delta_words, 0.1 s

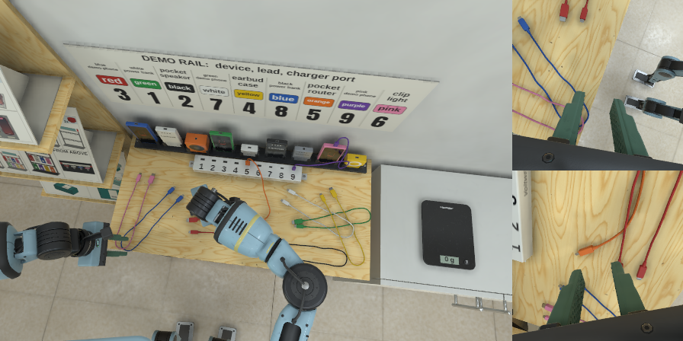R -161 1017 202, -15 98 16, 33 21 -92, 32. L -385 965 76, 41 91 1, 2 0 -100, 30. Base. Camera 1123, 0 95 30, 100 0 0

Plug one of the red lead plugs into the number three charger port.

R left 23 down 15 near 13 tipnear 9 cw 8 tipleft 10 L right 0 B500500500
